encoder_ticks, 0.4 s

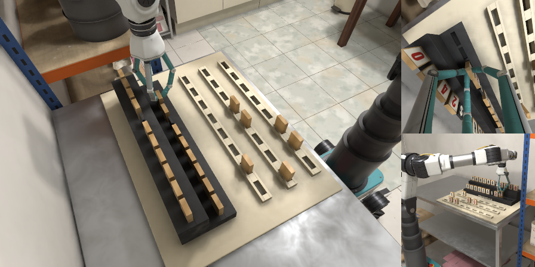R joints 104 50 -114 72 -77 75 76, 641 -325 911, 5 4 -100, -54 84 1, 6, tips 0 -8 197, 13 8 199, -5 -1 197. Torso joints 337. Base. Camera 749 209 1457, -23 -53 -81, -89 46 -5
3237,2617,753,2862,1173,2898,2909,6,0,-8,197,13,8,199,-5,-1,197,337,0,0,2048

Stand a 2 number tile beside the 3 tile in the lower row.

3223,2615,752,2859,1170,2885,2906,0,0,0,194,-4,-6,191,8,-1,193,337,0,0,2048
